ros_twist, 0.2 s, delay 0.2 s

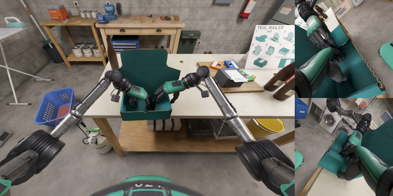R 465 -86 952, -2 27 -96, -3 96 27, 53, tips 15 12 124, 21 79 126, 4 80 125, -12 77 122, -28 79 109. L 460 38 917, 1 0 -100, -5 100 0, 51, tips 15 -14 124, 21 -80 125, 4 -80 125, -12 -80 122, -27 -82 109. Base. Head 0 45. Camera 100 0 1384, 67 0 -74, 0 -100 0

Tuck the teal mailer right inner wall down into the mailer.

right_twist: {linear: {x: 0.002, y: -0.010, z: -0.048}, angular: {x: -0.42, y: -0.01, z: 0.00}}
right_gripper: {position: 0.037}
right_thumb: {thumb_x: 0.000, thumb_y: 0.017, thumb_z: -0.005}
right_index: {index_x: 0.000, index_y: -0.018, index_z: -0.005}
right_middle: {middle_x: 0.000, middle_y: -0.015, middle_z: -0.005}
right_ring: {ring_x: 0.000, ring_y: 0.005, ring_z: 0.000}
right_little: {little_x: 0.000, little_y: -0.017, little_z: 0.000}
left_twist: {linear: {x: 0.000, y: 0.000, z: 0.000}, angular: {x: 0.00, y: 0.00, z: 0.00}}
left_gripper: {position: 0.053}
left_thumb: {thumb_x: 0.000, thumb_y: 0.000, thumb_z: 0.000}
left_index: {index_x: 0.001, index_y: 0.006, index_z: -0.004}
left_middle: {middle_x: 0.000, middle_y: 0.000, middle_z: 0.000}
left_ring: {ring_x: 0.000, ring_y: 0.000, ring_z: 0.000}
left_little: {little_x: 0.000, little_y: 0.000, little_z: 0.000}
cmd_vel: {linear: {x: 0.000, y: 0.000}, angular: {z: 0.00}}
head: {pan: 0.00, tilt: 0.00}
